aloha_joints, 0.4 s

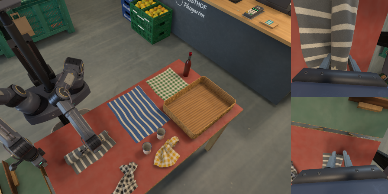R joints 3 33 6 90 -27 61 91, 508 -236 171, 0 0 -100, -97 -25 0, 22. L joints -37 87 -59 56 -136 -90 86, 511 36 36, -44 1 -90, -90 1 45, 51. Torso joints 536. Base. Camera 1118 1 1216, -47 36 -80, 62 78 -1
[-0.653, 1.512, -1.028, 0.978, -2.368, -1.570, 1.500, 0.47, 0.058, 0.576, 0.101, 1.570, -0.468, 1.059, 1.591, 0.20, 0.536, 0.000, 0.000, 0.000]

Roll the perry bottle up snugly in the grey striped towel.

[-0.523, 1.587, -1.000, 0.726, -2.383, -1.790, 1.579, 0.37, 0.058, 0.576, 0.100, 1.571, -0.468, 1.059, 1.591, 0.20, 0.536, 0.000, 0.000, 0.000]
